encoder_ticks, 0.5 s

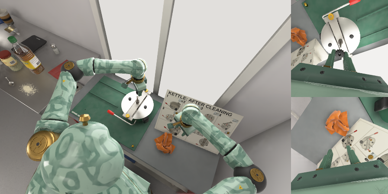R joints 98 39 -95 107 120 -103 128, 472 -164 169, 1 0 -100, 48 88 0, 44. L joints 110 30 -101 88 132 -103 53, 535 145 232, 0 -1 -100, 58 81 0, 26. Torso joints 307. Base. Camera 120 -118 966, 47 24 -85, 50 -87 2
3163,2495,969,3260,3412,878,3508,44,3300,2386,899,3048,3555,882,2653,26,307,0,0,2048

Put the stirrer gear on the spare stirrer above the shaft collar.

3163,2495,969,3260,3412,878,3508,44,3288,2398,897,3067,3535,896,2654,16,307,0,0,2048
